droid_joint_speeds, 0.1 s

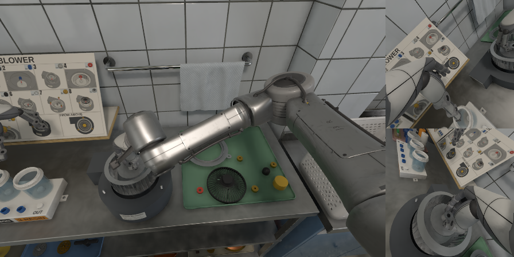R joints 82 24 -89 117 40 -66 79, 506 162 172, 0 0 -100, 73 69 0, 19, tips 16 33 134, 26 70 135, 6 68 135, -11 47 60. L joints 32 107 -40 129 82 -39 26, 532 440 278, 1 0 -100, -94 34 0, 104, tips 9 10 133, 25 -112 135, 6 -113 135, -11 -113 131. Torso joints 747. Base. Camera 138 -4 660, 72 -7 -69, -9 -100 0

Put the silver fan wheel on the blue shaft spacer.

[-0.03, -0.03, -0.02, -0.03, -0.04, 0.01, 0.00, 0.96, 0.000, 0.000, 0.000, 0.000, 0.000, 0.000, 0.000, 0.000, 0.000, 0.000, 0.000, 0.000, 0.00, 0.00, 0.00, 0.00, 0.00, 0.00, -0.01, 0.00, 0.000, 0.000, 0.000, 0.000, 0.000, 0.000, 0.000, 0.000, 0.000, 0.000, 0.000, 0.000, 0.000, 0.000, 0.000, 0.00]
